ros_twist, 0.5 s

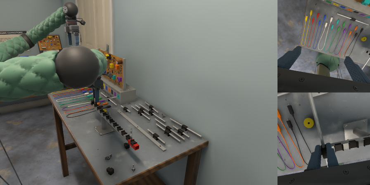R 630 199 121, 0 0 -100, 40 -92 0, 15. L 492 535 367, 0 0 -100, 47 -88 0, 110. Camera 674 -834 577, 17 91 -38, 98 -17 3

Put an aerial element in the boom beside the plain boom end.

right_twist: {linear: {x: 0.001, y: 0.000, z: -0.004}, angular: {x: 0.01, y: 0.00, z: 0.00}}
right_gripper: {position: 0.030}
left_twist: {linear: {x: 0.000, y: 0.000, z: 0.000}, angular: {x: 0.00, y: 0.00, z: 0.00}}
left_gripper: {position: 0.110}
